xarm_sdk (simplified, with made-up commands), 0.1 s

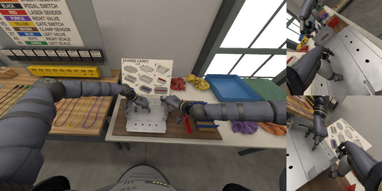R 507 -127 880, 32 23 -92, 72 56 40, 33, tips 15 14 108, 15 80 110, 6 43 74, -10 41 66, -21 39 60. L 505 18 817, 1 -1 -100, 1 100 -1, 55, tips 16 2 124, 15 -93 126, 6 -44 72, -10 -40 64, -21 -39 57. Base. Camera 124 2 1394, 68 2 -73, 3 -100 0
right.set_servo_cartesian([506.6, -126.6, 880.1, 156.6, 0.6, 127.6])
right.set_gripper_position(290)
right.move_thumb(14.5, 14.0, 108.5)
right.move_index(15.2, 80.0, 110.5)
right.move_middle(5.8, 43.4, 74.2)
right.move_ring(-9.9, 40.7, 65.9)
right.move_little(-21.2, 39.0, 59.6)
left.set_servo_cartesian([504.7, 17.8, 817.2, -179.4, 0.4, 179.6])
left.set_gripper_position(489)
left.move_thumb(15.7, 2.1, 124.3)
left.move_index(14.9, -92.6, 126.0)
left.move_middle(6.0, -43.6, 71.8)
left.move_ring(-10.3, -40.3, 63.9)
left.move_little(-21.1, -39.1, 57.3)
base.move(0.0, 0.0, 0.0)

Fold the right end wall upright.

right.set_servo_cartesian([509.0, -125.2, 877.9, 156.9, 0.3, 127.5])
right.set_gripper_position(282)
right.move_thumb(18.0, 14.9, 108.1)
right.move_index(15.2, 80.1, 110.2)
right.move_middle(6.0, 43.5, 74.5)
right.move_ring(-9.9, 40.4, 65.1)
right.move_little(-20.9, 38.9, 59.6)
left.set_servo_cartesian([503.5, 21.0, 797.0, -180.3, -0.1, 179.4])
left.set_gripper_position(325)
left.move_thumb(15.5, -18.8, 124.3)
left.move_index(15.8, -75.5, 126.1)
left.move_middle(6.0, -43.6, 68.9)
left.move_ring(-10.3, -40.3, 61.1)
left.move_little(-20.1, -39.6, 54.3)
